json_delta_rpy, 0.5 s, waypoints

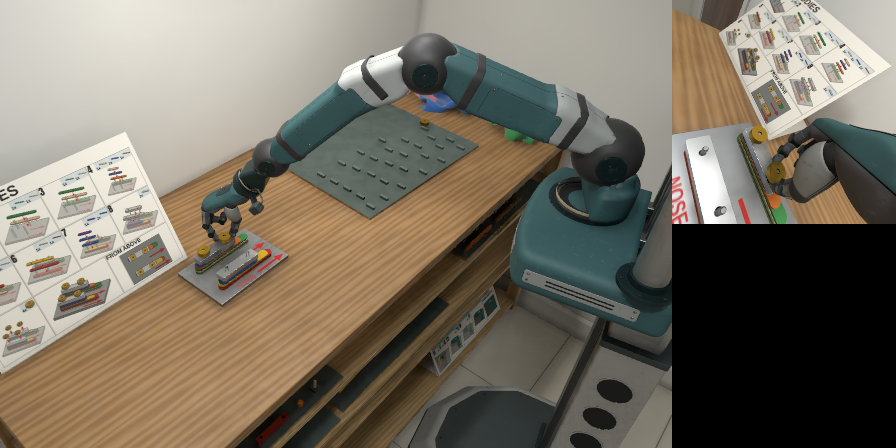R 731 225 67, 0 0 -100, 95 30 0, 6, tips 3 32 123, 24 61 125, 7 45 70. Base. Camera 61 982 924, 36 -68 -64, -87 -48 3

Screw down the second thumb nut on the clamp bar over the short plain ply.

{"arm": {"position": {"x": -1.2, "y": 0.0, "z": 0.9}, "rotation": {"roll": -0.1, "pitch": 0.1, "yaw": -0.1}, "thumb": {"thumb_x": 13.1, "thumb_y": -4.7, "thumb_z": 0.8}, "index": {"index_x": -8.1, "index_y": 4.9, "index_z": 0.0}, "middle": {"middle_x": 0.0, "middle_y": 0.0, "middle_z": -0.7}}, "base": {"forward": -0.1, "left": 0.0, "turn_left": 0.0}}
